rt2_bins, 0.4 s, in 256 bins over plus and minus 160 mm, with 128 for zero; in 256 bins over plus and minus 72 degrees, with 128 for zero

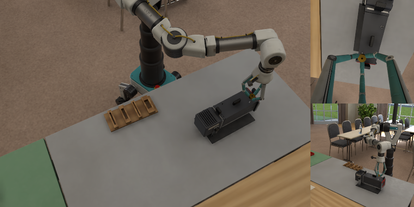R 726 -99 181, 0 0 -100, -77 64 0, 21, tips 0 -18 198, 15 8 198, -14 8 198. Base. Camera 893 -907 1291, -36 38 -85, 75 66 -3

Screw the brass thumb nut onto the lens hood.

0 127 128 121 128 128 128 247 128 125 129 132 130 130 124 130 130 128 128 128
